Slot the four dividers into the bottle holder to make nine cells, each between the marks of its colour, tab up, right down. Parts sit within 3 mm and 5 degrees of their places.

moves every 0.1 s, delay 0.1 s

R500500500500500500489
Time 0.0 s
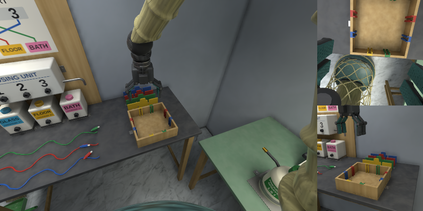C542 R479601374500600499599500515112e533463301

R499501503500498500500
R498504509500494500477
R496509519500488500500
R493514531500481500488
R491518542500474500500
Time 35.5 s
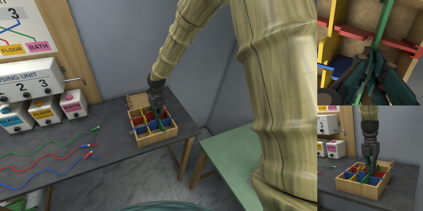C542 R493650391501600498594500535005e531490337

R499507499
R500504500
R500502500
R500501500
hold
hold
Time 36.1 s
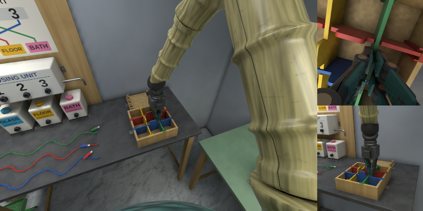C542 R493653391501600498594500535005e530493339

R500500500
hold
hold
hold
R500500500500500500525
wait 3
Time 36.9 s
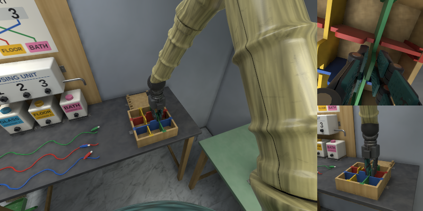C542 R493653391501600498594500535029e531493339

R499497500
R500490499
R500481499
R501471499
R504463500
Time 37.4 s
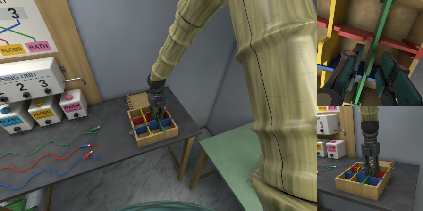C542 R493648391501600498594500535031e532490337

R511457500
R518456501
R524460501
R525468501
R521479501
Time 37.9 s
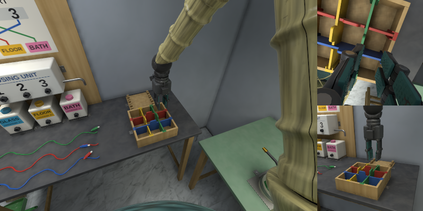C542 R500627392501600499594500535031e543478325

R514489501
R506496501
hold
hold
hold
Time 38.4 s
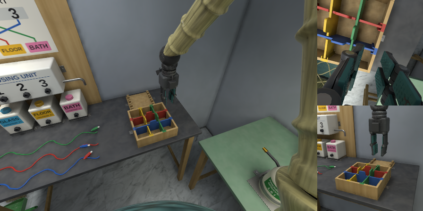C542 R506620392501600498594500535031e549474321

hold
hold
hold
hold
hold
